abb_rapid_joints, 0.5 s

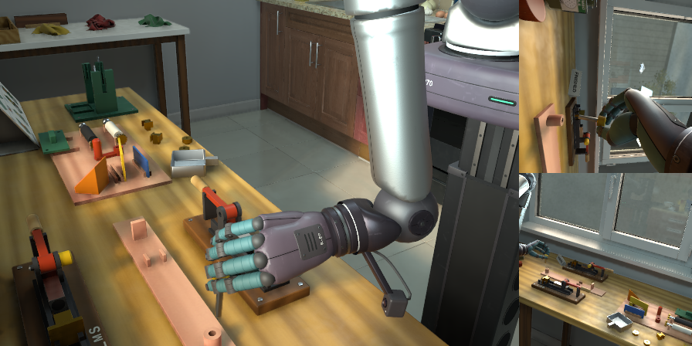R joints -6 74 11 111 32 -91 -62, 558 -11 962, 49 -74 -46, 87 35 36, 11, tips 15 31 124, 21 60 126, 4 53 125, -12 52 122, -27 53 109. Torso joints 859. Camera 820 396 1331, -56 -71 -43, -79 62 0
MoveAbsJ [-5.7,73.7,11.2,111.5,32.3,-91.0,-61.9], vmax, fine, tool0;
g_MoveTo 10.8;
Set_thumb [15.0,31.1,124.1];
Set_index [21.3,60.4,125.8];
Set_middle [4.5,53.4,124.8];
Set_ring [-12.5,51.5,121.7];
Set_little [-27.3,53.1,109.2];
Set_torso [859.4];

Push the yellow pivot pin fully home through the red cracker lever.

MoveAbsJ [0.5,74.0,20.8,117.6,48.9,-104.3,-36.8], vmax, fine, tool0;
g_MoveTo 0.0;
Set_thumb [17.0,44.1,120.1];
Set_index [20.3,50.4,121.8];
Set_middle [4.7,50.4,123.1];
Set_little [-27.2,53.0,109.2];
